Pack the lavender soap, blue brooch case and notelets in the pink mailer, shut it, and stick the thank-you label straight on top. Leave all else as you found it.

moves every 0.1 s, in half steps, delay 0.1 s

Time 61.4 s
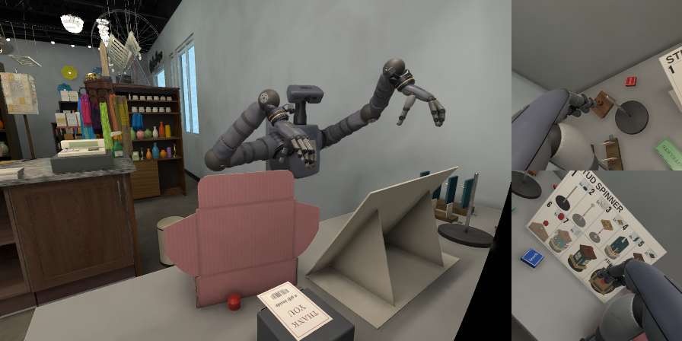C512 R531535445500600500571500429096t515488623i521606624m504606625r487607622l472604602e461540488 L644505471500600500429500571096t515512623i521394624m504394625r487393622l472396602e640495558

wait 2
R502502500
R502504498
R504506498502502500500
R506508496502502498500
R508512494502502498500e502510498
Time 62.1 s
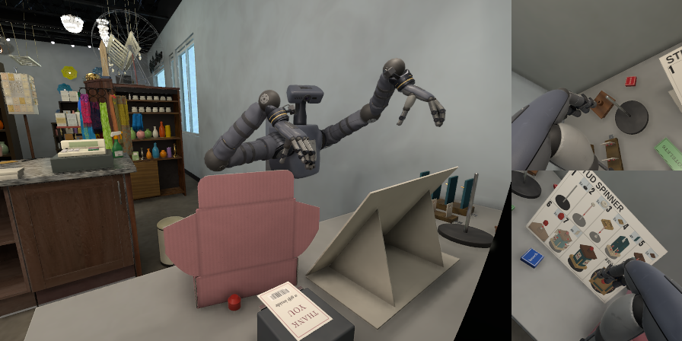C512 R532536445500600501570501429096t515488623i521606624m504606625r487607622l472604602e461540488 L644505471500600500429500571096t515512623i521394624m504394625r487393622l472396602e640495558

R510516494502504498500e508510494
R512518494502504498500e508510494
R514520494502504498500e508510494
R516522492502504498500e508510494
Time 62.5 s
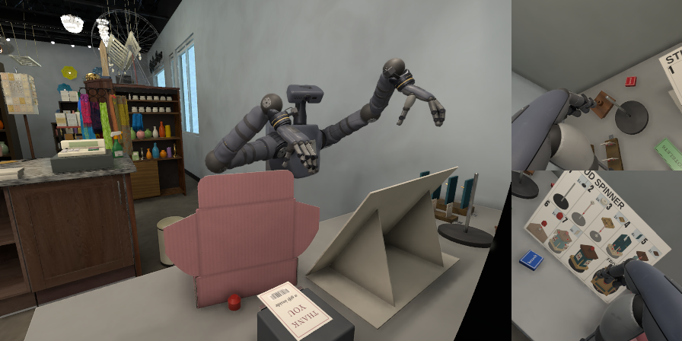C512 R534539443502600503568501427096t515488623i521606624m504606625r487607622l472604602e462542487 L643505471500600500429500571096t515512623i521394624m504394625r487393622l472396602e640495558

R518524492504502498500e510510492
R522526493504502498500e506512494
R524528493504504498500e510512492
R528528495504504496500e510514492
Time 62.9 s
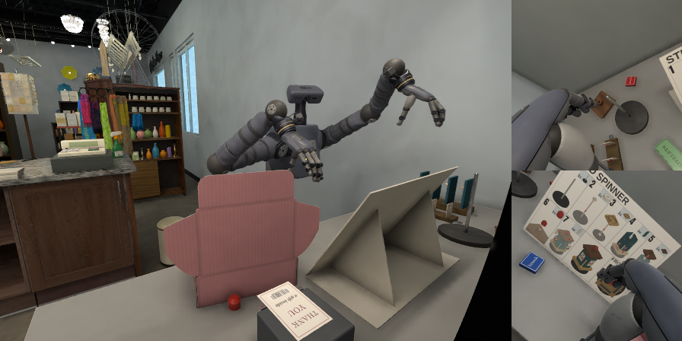C512 R538545442503600505567502426096t515488623i521606624m504606625r487607622l472604602e463544485 L644505471500600500429500571096t515512623i521394624m504394625r487393622l472396602e640495558

R530530495e514516490
R534532495502502498500e516516488
R536530497502502498500e516512488
R538530499502502498500e516512488
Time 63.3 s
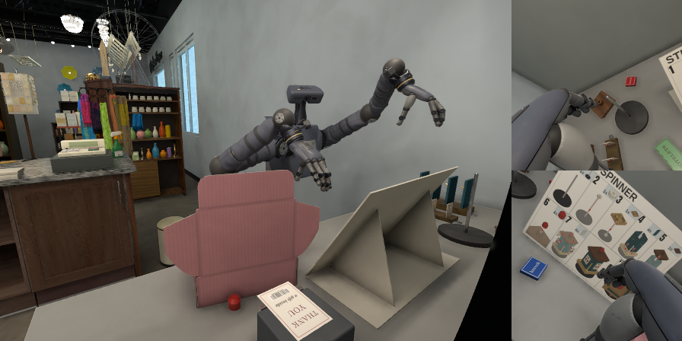C512 R545551440505600508565503424096t515488623i521606624m504606625r487607622l472604602e466547483 L643505471500600500429500571096t515512623i521394624m504394625r487393622l472396602e640495558

R540530501502500498500e518512486
R542530503e522512485
R544530503e522508485
R546528503e520506484
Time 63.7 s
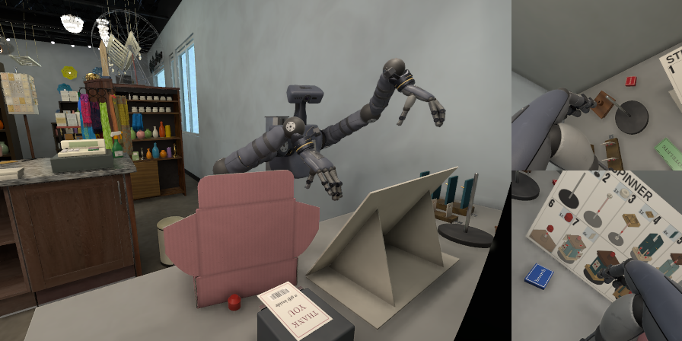C512 R554558440506599509565503424096t515488623i521606624m504606625r487607622l472604602e470549480 L644505471500600500429500571096t515512623i521394624m504394625r487393622l472396602e640495558

R546526507500498498500e522506485
R544524509500496500500e522504485
R542524509e522500485
R542522509498498500500e522498485
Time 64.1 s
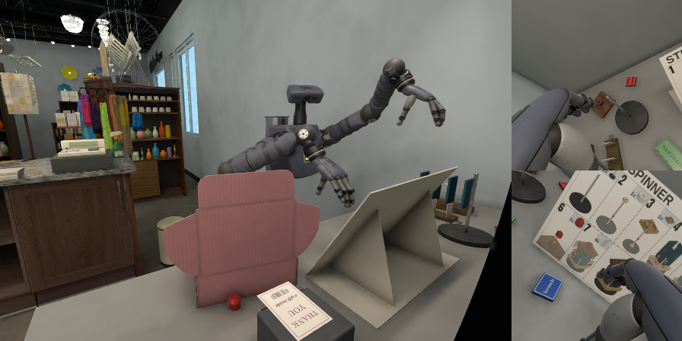C512 R564564442506599509566503425096t515488623i521606624m504606625r487607622l472604602e475550476 L644505471500600500429500571096t515512623i521394624m504394625r487393622l472396602e640495558

R540520509496496500500e518494486
R538518509496496502500e516494486
R534518511498496502500e518490486
R532516511496498502500e514492488
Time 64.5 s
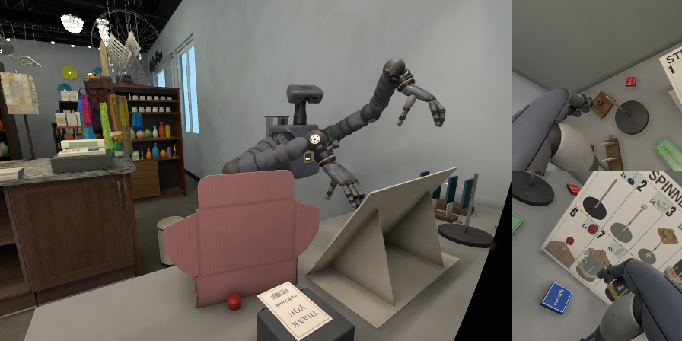C512 R573569443504600507568503427096t515488623i521606624m504606625r487607622l472604602e480549473 L644505471500600500429500571096t515512623i521394624m504394625r487393622l472396602e640495558

R528516509496498502500e516488488
R526514509496496502500e512490490
R522512507496496502500e510490492
R518510506496498502500e510488492
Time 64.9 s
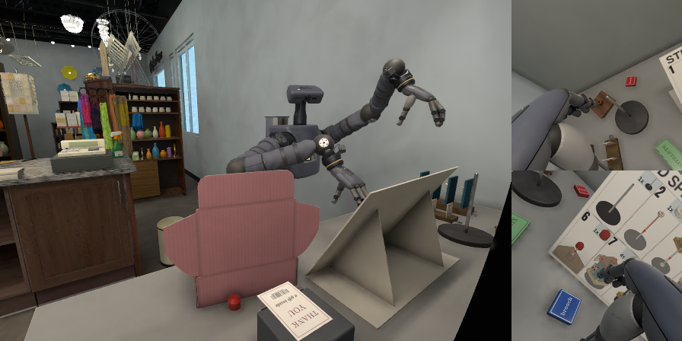C512 R579572445502600505570502428096t515488623i521606624m504606625r487607622l472604602e484547470 L644505471500600500429500571096t515512623i521394624m504394625r487393622l472396602e640495558

R516508506496498502500e510488492
R514508506e508490494
R512506504498498500500e506492496
R510504504496498500500e506492496
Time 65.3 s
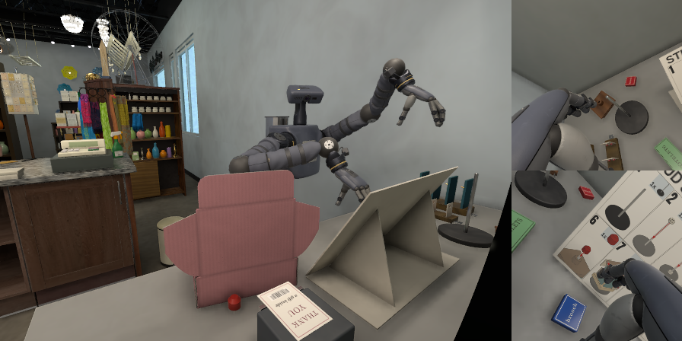C512 R583575446501600502571501429096t515488623i521606624m504606625r487607622l472604602e486545469 L644505471500600500429500571096t515512623i521394624m504394625r487393622l472396602e640495558

R506504504e502494498
R504502502498500502500e502498498
R502502500e502498498
hold
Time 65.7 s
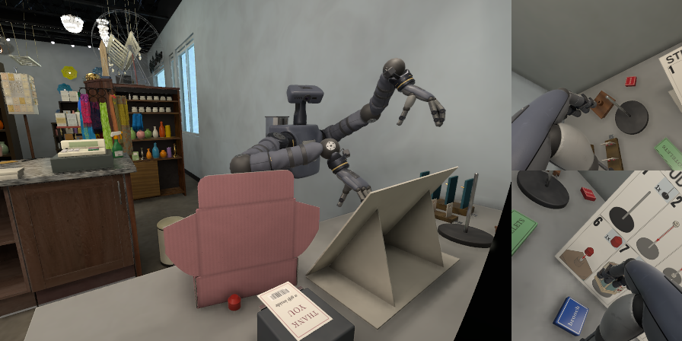C512 R584576447500600500572500430096t515488623i521606624m504606625r487607622l472604602e487543468 L644505471500600500429500571096t515512623i521394624m504394625r487393622l472396602e640495558

hold
hold
R502508500t500501501i500499501m500498500r500498500l500499501 L500510504500502500500t500499500i500501500m500502500r500502500l500501501
R502520500t500510501i500490501m500490500r500490500l500493504 L502524508500504500500t500490501i500510501m500510500r500510500l500507504e530510515
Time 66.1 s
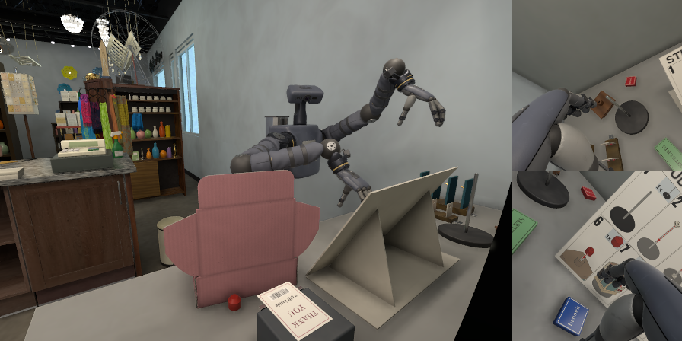C512 R585576447500600500571500430096t515488623i521606624m504606625r487607622l472604602e488543468 L644505471500600500429500571096t515512623i521394624m504394625r487393622l472396602e640495558

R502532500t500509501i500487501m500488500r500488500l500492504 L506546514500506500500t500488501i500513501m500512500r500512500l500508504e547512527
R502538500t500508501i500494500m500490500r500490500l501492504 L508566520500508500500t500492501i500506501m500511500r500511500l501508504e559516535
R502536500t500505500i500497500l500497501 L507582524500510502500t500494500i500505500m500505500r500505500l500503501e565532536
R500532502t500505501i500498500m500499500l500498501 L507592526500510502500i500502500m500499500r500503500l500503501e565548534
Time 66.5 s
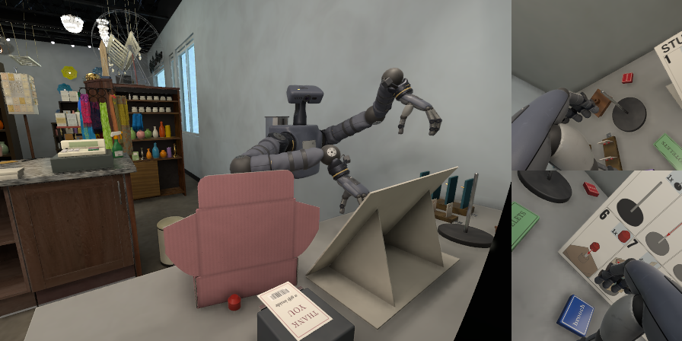C512 R585582447500600500571500430082t515497624i521594625m504595625r488595622l472596606e487545468 L644515474501600500433501574080t515501624i521406626m504406625r488405622l472404606e650498563

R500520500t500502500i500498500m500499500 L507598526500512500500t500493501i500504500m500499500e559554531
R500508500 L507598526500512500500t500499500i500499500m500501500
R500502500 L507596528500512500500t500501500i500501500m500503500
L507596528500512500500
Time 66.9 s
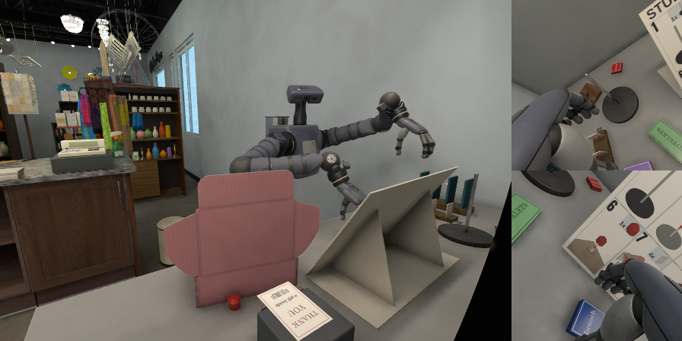C512 R585587447500600500571500430076t515501625i521592625m504593625r488593622l472594607e487546469 L646536479500600500439501579073t515495625i521409626m504406625r488408622l473410609e664510571

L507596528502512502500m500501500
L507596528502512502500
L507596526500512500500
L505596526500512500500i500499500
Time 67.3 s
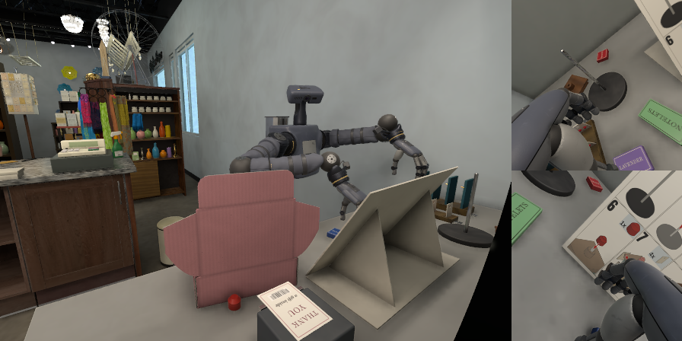C512 R585587447500600500571500430076t515501624i521592625m504593625r488593622l472594607e487546469 L648558486500600500447500585074t515498625i521409626m504408625r488408622l473410609e672523578

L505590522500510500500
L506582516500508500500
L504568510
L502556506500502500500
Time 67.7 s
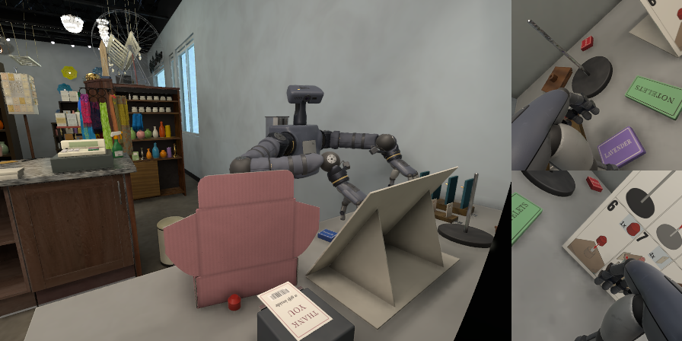C512 R585587447500600500571500430076t515501624i521592625m504593625r488593622l472594607e487546469 L649578490500600500454500589074t515498625i521408626m504408625r488408622l473410609e676535584

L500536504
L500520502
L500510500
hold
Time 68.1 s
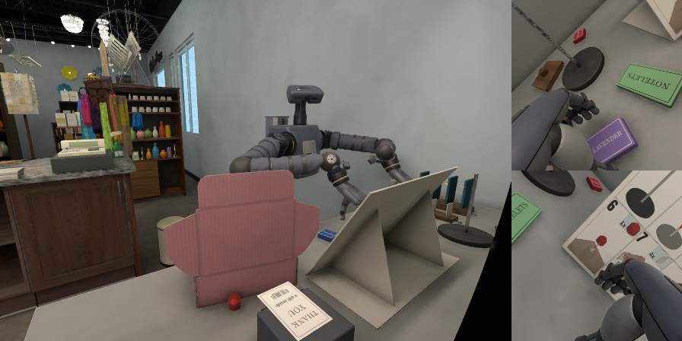C512 R585587447500600500571500430076t515501624i521592625m504593625r488593622l472594607e487546469 L649587491500600500455500589074t515498625i521408626m504408625r488408622l473410609e676540585

hold
hold
R494500500 L500502500
R486500498 L502508500500498500500
R474500495 L502514500500496500500
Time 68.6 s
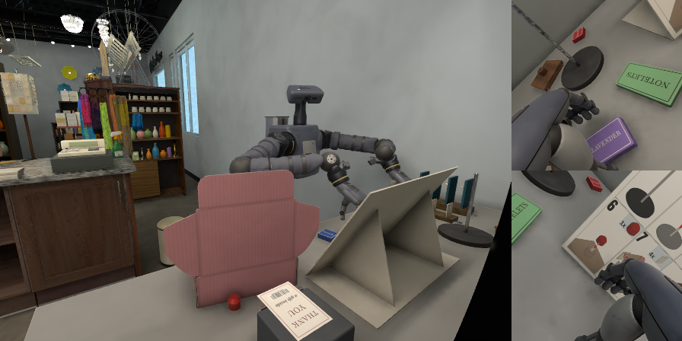C512 R585587447500600500571500430076t515501624i521592625m504593625r488593622l472594607e486546469 L649587491500600500455500589074t515498625i521408626m504408625r488408622l473410609e676541585

R462500493 L500520500500496500500e498506498
R452500491500502500500 L500524500e498506498
R448498489 L500526500500498500500e498508498
R446498491500502500500 L500522500
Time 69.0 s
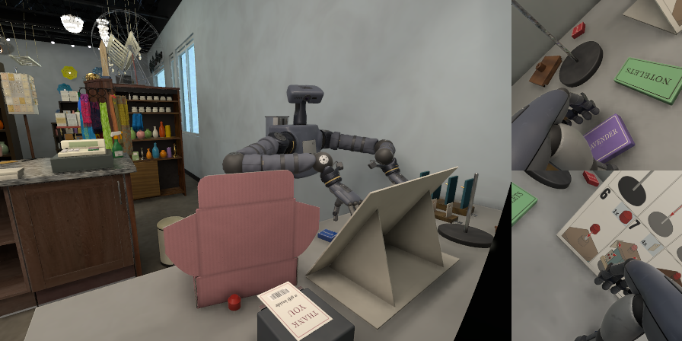C512 R577587445500600500571500430076t515501624i521592625m504593625r488593622l472594607e479541472 L649592491500600500452500588074t515498625i521408626m504408625r488408622l473410609e676542585

R446500491 L500516500
R452500491 L500508500
R460500491502502500500 L500504500
R472500493
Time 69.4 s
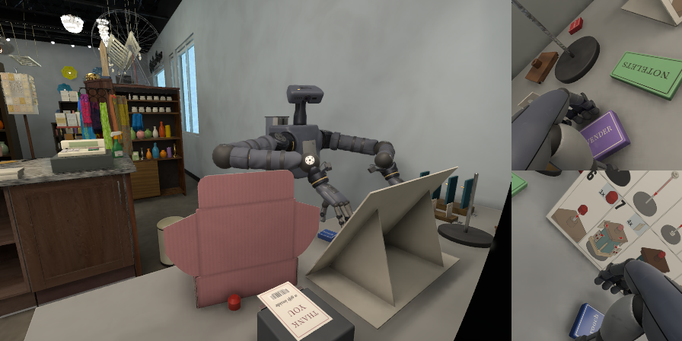C512 R565587443500600500570500429076t515501624i521592625m504593625r488593622l472594607e469534479 L649595491500600500452500588074t515498625i521408626m504408625r488408622l473410609e676544585

R482500496
R490500498
hold
hold
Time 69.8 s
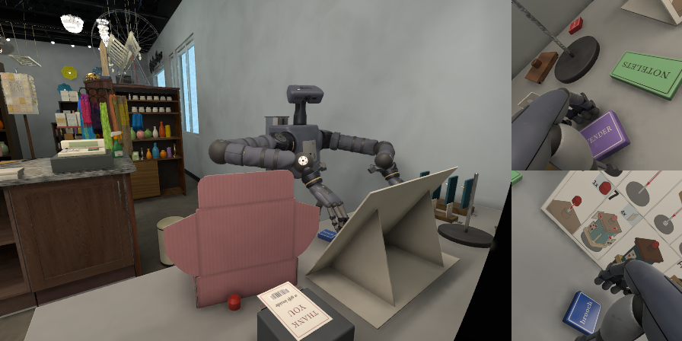C512 R561587442500600501570500428076t515501624i521592625m504593625r488593622l472594607e466531482 L649596491500600500452500588074t515498625i521408626m504408625r488408622l473410609e676544585

hold
R500504502 Lt500496500i500504500m500505500r500505500l500504500
R500510502 Ll500504500
R500518502498498500500 Lt500496500i500504500m500505500r500505500l499502500
R500524502 Lt500496500i500504500m500505500r500505500l499498499
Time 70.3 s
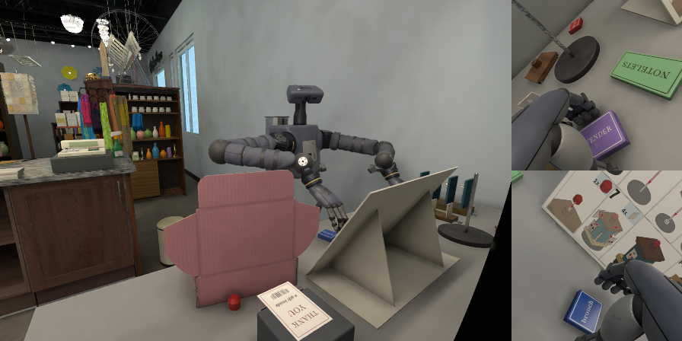C512 R561588442500600501570501428076t515501624i521592625m504593625r488593622l472594607e466531482 L649596491500600500452500588068t515495625i521411626m504412625r488412622l474416610e676544585

R498526502500498500500 Lt500496500i500504500m500505500r500505500l499497498
R500526502 Lt500496500i500504500m500505500r500505500l499495498
R500520502 Lt500496500i500504500m500505500r500505500l499492498
R500512500 Lt500496500i500504500m500505500r500505500
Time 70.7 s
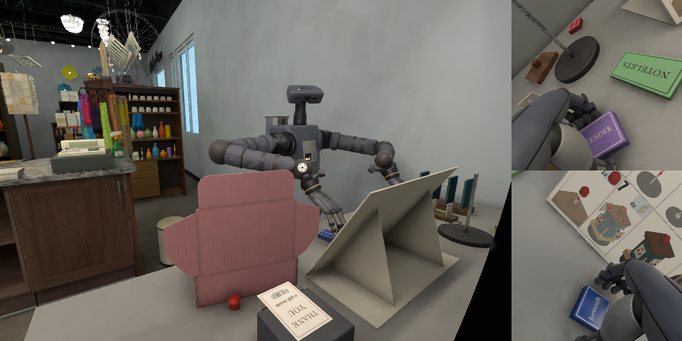C512 R560594442500600500571500429076t515501624i521592625m504593625r488593622l472594607e466532481 L649596491500600500452500588059t515491625i521416626m504418625r488418622l473417611e676544585

R500506500 Lt500496500i500505500m500505500r500505500
Lt500496500i500505500m500505500r500505500
Lt500496500i500505500m500501500r500505500
Lt500501500i500506500m500499500r500502500
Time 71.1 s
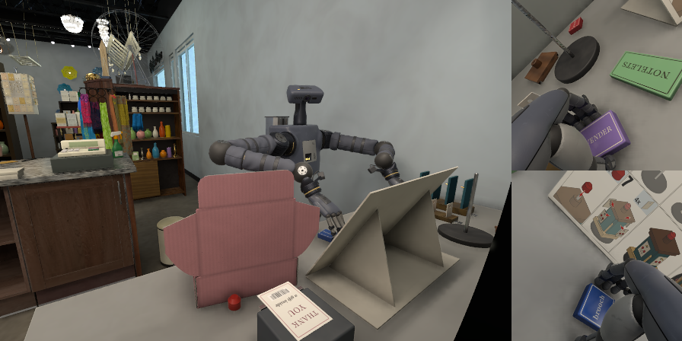C512 R560596442500600500571500429076t515501624i521592625m504593625r488593622l472594607e467532481 L649596491500600500452500588049t515486625i521422626m504423626r488424622l472410609e676544585

Li500506500r500499500
L500498502t500496500i500502500m500502500r500501500
L500490502t500490499i500502499m500504499
L500480500t501485498i500504499m500505499
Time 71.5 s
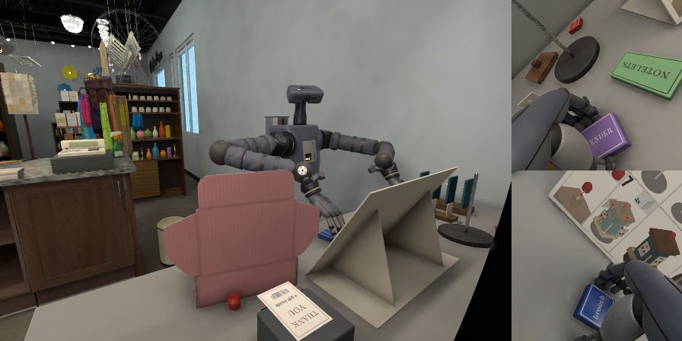C512 R560596442500600500571500429076t515501624i521592625m504593625r488593622l472594607e467532481 L649596491500600500452500588049t515488625i521426626m504423626r488425622l472410609e676544585

L500464500498500498500t500487498m500503499r500502499
L498450500494498496500i500507499m500504499
L498448502488496494500
L498456504484496490500
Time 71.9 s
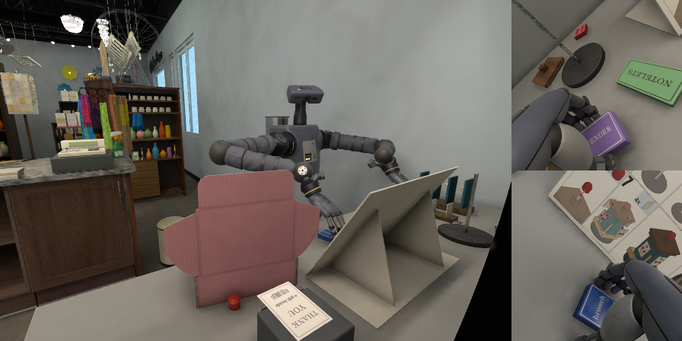C512 R560596442500600500571500429076t515501624i521592625m504593625r488593622l472594607e467532481 L649588491501600498451502587046t516485624i521424626m504424625r487425621l472410609e676541585

L500468504478496485500r500501500
L498482506472494483500
L496488506470492481500e506510514
L498490504470492481500e502512508
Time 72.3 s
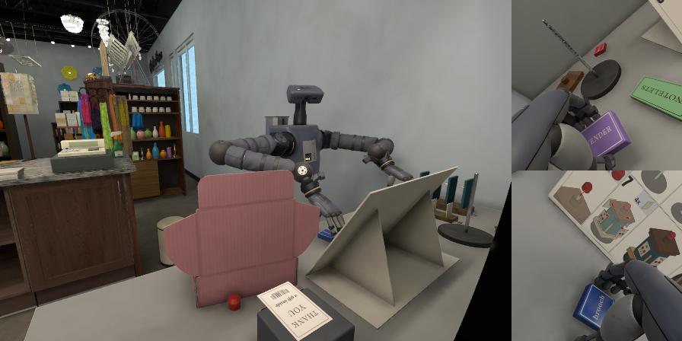C512 R560596442500600500571500429076t515501624i521592625m504593625r488593622l472594607e467532481 L649581491512598482449522583046t516485624i521425625m504425625r487425621l472410609e678541588

R500500500 L498492504472494483500e500516506
L496494504476496485500
L498492502484496490500
L498496502490496494500
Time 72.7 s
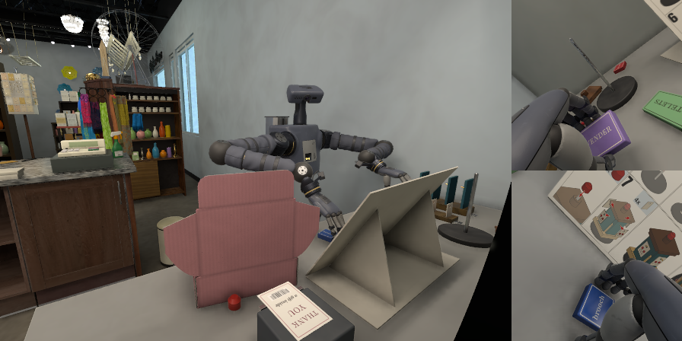C512 R560596442500600500571500429076t515501624i521592625m504593625r488593622l472594607e467532481 L649579491525589463450545574046t516485624i521425625m504425625r487425621l472410609e678544590

hold
hold
hold
Rt500505500i500495500m500495500r500495500l500496502
hold
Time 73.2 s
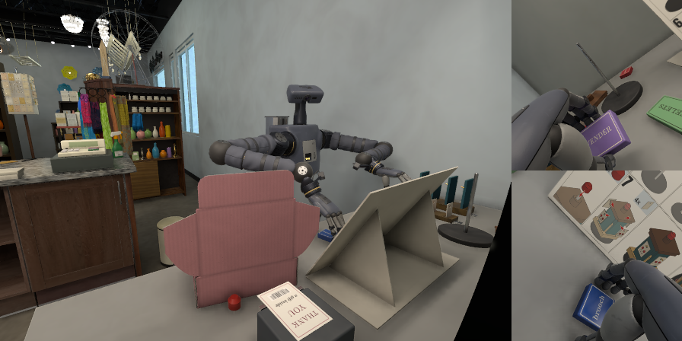C512 R560596442500600500571500429076t515501624i521592625m504593625r488593622l472594607e467532481 L649578491528587459450550571046t516485624i521425625m504425625r487425621l472410609e678545589

Ri500495500m500495500r500495500
Rt500504500i500495500m500495500r500495500l501494501
Rt500504500i500495500m500495500r500495500
Rt500504500i500495500m500495500r500495500l500495500
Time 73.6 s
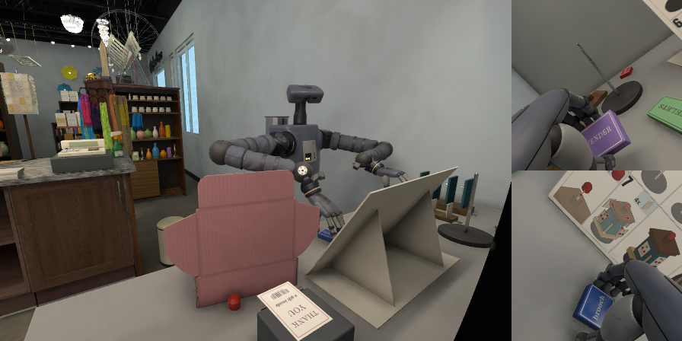C512 R560596442500600500571500429065t515506624i521586625m504586625r488587622l472589609e467532481 L649578491528587459450550571046t516485624i521425625m504425625r487425621l472410609e678545589

Rt500504500i500495500m500495500r500495500l500497500
Rt500504500i500495500m500495500r500495500l500497500
Rt500504500i500495500m500495500r500495500l500496500
Rt500504500i500495500m500495500r500495500
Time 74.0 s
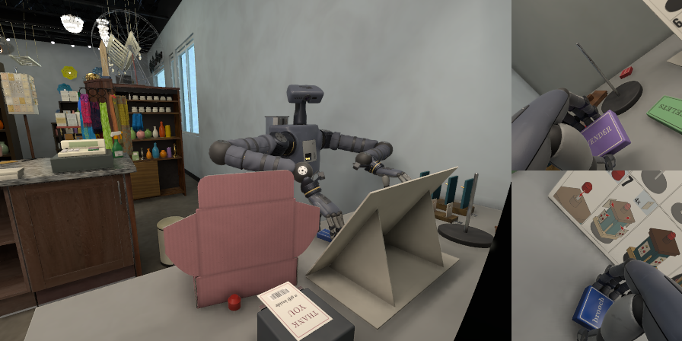C512 R560596442500600500571500429054t515511624i521580625m504580625r488580622l473583610e467532481 L649578491528587459450550571046t516485624i521425625m504425625r487425621l472410609e678545589

Rt500504500i500495500m500495500r500495500l500497500
Rt500501500i500499500m500499500r500494500l500494500
Rt500506500i500499500r500499500
Rt500512499i500497499m500499499r500499500
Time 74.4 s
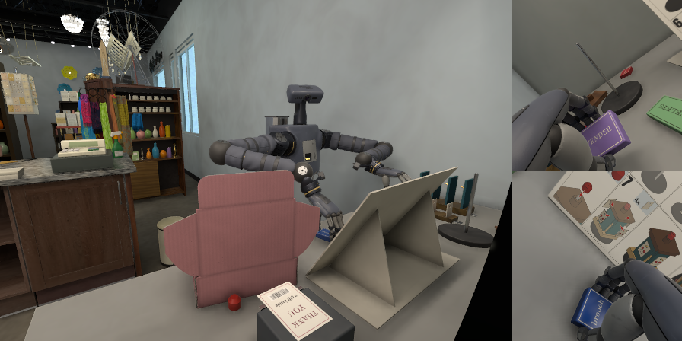C512 R560596442500600500571500429049t515511625i521576625m504576626r488575622l473578610e467532481 L649578491528587459450550571046t516485624i521425625m504425625r487425621l472410609e678545589

Rt500514498i500495499m500498499
Rm500497499r500498499
Ri500493499m500495499l500498500
hold
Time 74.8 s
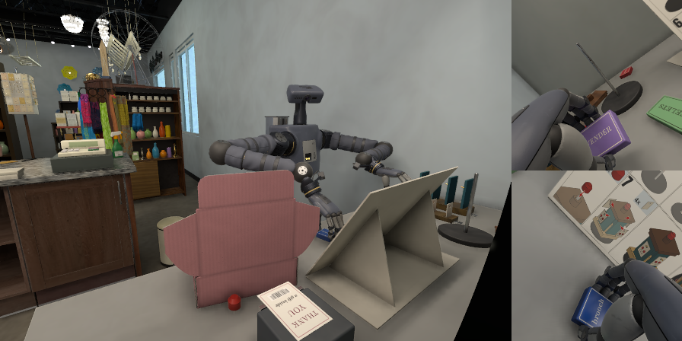C512 R560596442500600500571500429047t516514624i521576625m504577625r487576622l473574610e467532481 L649578491528587459450550571046t516485624i521425625m504425625r487425621l472410609e678545589

R500494500t499512499
R500488500r500499500
R500476500
R500464502
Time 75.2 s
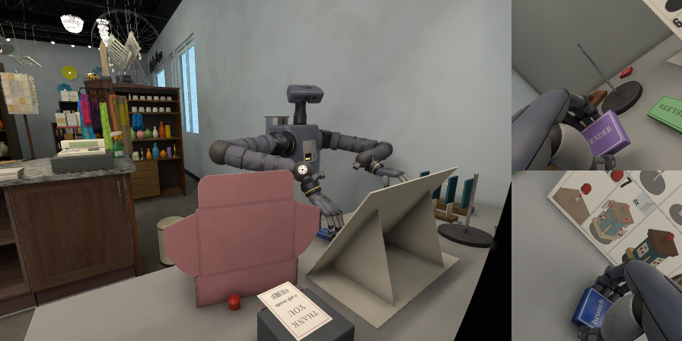C512 R560594442500600500571500429047t516514624i521576625m504576625r487576621l473572610e466532481 L649578491528587459450550571046t516485624i521425625m504425625r487425621l472410609e678545589

R500454502500496500500
R500448502500490500500
R500450500500486500500
R500460500500484500500
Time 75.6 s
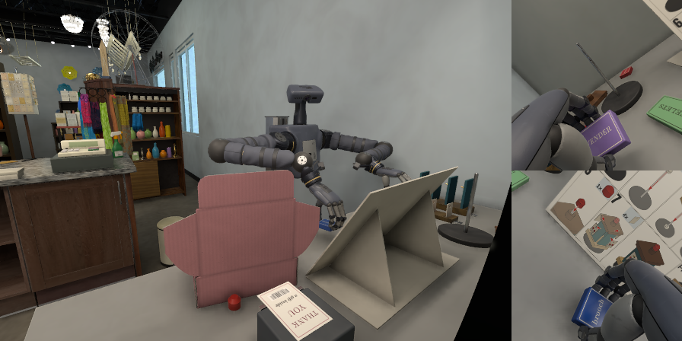C512 R561585442500600500573500432047t515514624i521576625m504576625r487576622l473572610e465530482 L649578491528587459450550571046t516485624i521425625m504425625r487425621l472410609e678545589

R500472500500486500500
R500484500502488500500
R500492500
R500496500500498500500
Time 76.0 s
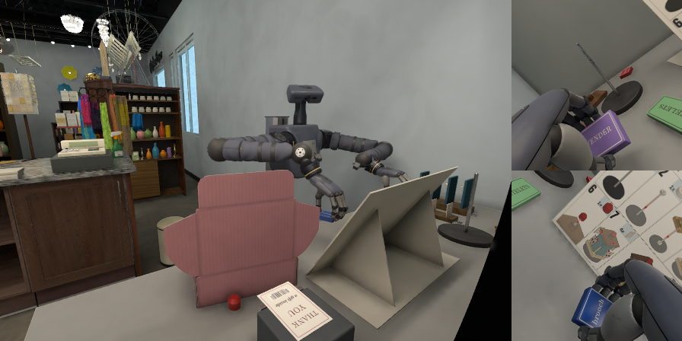C512 R560578442500600500580500440047t515514624i521576625m504576625r487576622l473572610e465529483 L649578491528587459450550571046t516485624i521425625m504425625r487425621l472410609e678545589

hold
Lt498488499
hold
R500496500 L500496500
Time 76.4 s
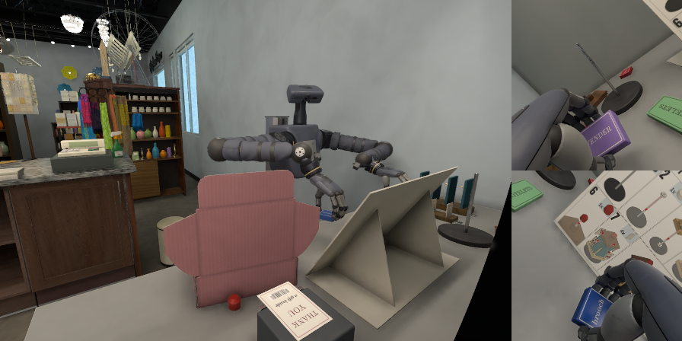C512 R561578442500600500581500441047t515514624i521576625m504576625r487576622l473572610e465529483 L649578491528587459450550571046t515485624i521425625m504425625r487425621l472410609e678545589

R500486500e498488502 L500484500e500484500
R500470502e498470502 L500470502t501488498e500468500
R500458502e498460502 L498456502e500458500
R500450502e500458500 L500448502e500454500
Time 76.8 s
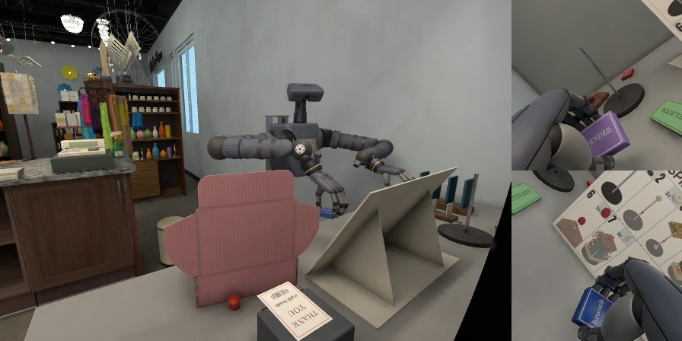C512 R561574442500600500581500441047t515514624i521576625m504576625r487576622l473572610e465526483 L649575491528587459450550571046t514486625i521425625m504425625r487425622l472410609e678541589

R500448500e500458500 L500446500e500452500
R500452500e498456502 L500452500e500454500
R500456500e498456502 L500458500e500456500
R500458500e498456502 L500460502e500458500
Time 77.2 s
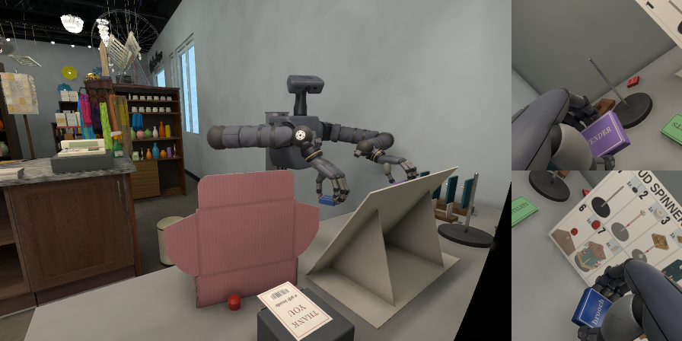C512 R561563442500600500581500441047t515514624i521576625m504576625r487576622l473572610e465517483 L649563491528587459450550571046t515486624i521425625m504425625r487425622l472410609e678531589

R500458500e498458502 L500458502e500460500
R500462500e498462502 L500460500e500462500
R500464500t498512498r501498500e498464502 L500464500e500464500
R500472500e498464502 L500472500e500468500
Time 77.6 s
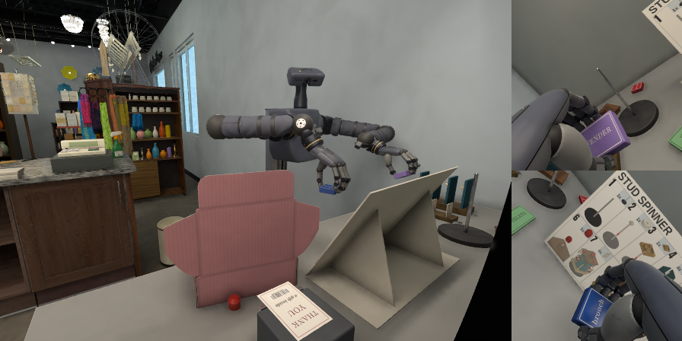C512 R561554442500600500581500441047t515514624i521576625m504576625r487576622l473572610e465507483 L649554491528587459450550571046t515486624i521425625m504425625r487425622l472410609e678522589

Re498474502 L500486500e498480502
Le500494502
hold
Rt501513499m500497500
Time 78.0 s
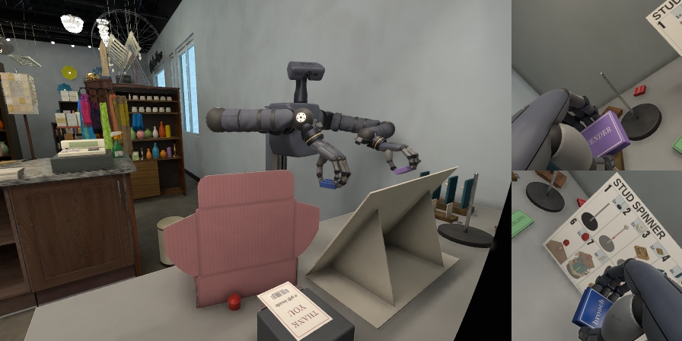C512 R561551442500600500581500441047t514514624i521575625m504576625r488576622l473572610e465502483 L649551491528587459450550571046t515486624i521425625m504425625r487425622l472410609e678518589

hold
R500496502 L498496502t502488499i499506499
B499500497
B498500490
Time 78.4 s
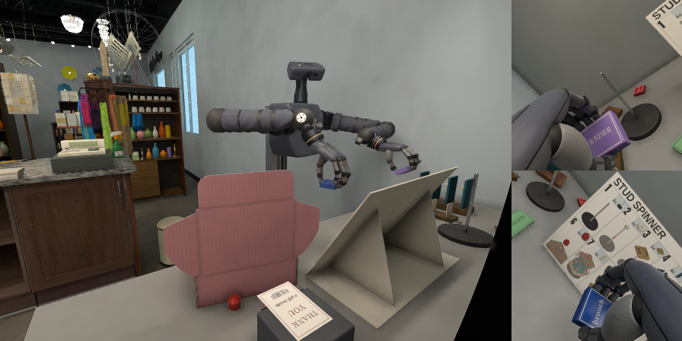C512 R561551442500600500581500441047t515514624i521576625m504576626r488576622l473572610e465502483 L649551491528587459450550571046t515486624i521425625m504425625r487425622l472410609e678518589

B496500481
B494500473
R494498500 B492500466
L496498500t499488499 B491500458
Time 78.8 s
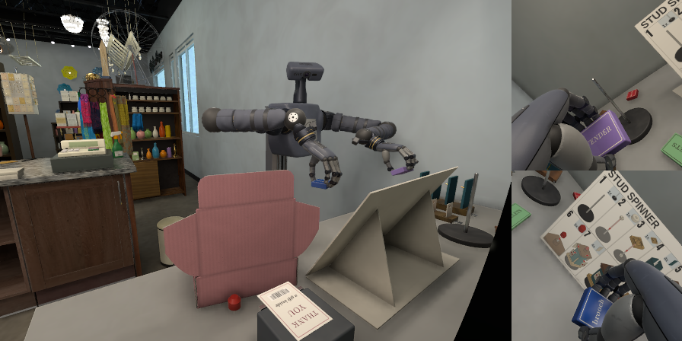C512 R552551443500600500578501437047t515514624i521576625m504576626r488576622l473572610e458502489 L643551488526587458453550573046t516485624i520425625m504425625r487425621l472410609e676518584

B489500451
R498500502 L498498500500502498500 B488501445
B486501439
B485501434
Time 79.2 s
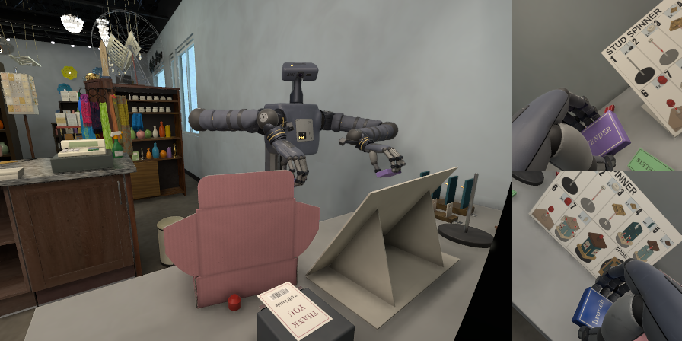C512 R526551448500600500568500426047t515514624i521576625m504576626r488576622l473572610e440502507 L623551478520587454466550580046t516486625i520425625m504425625r487425621l472410609e670518569

B484501431
B484501427
B483501423
B482501421
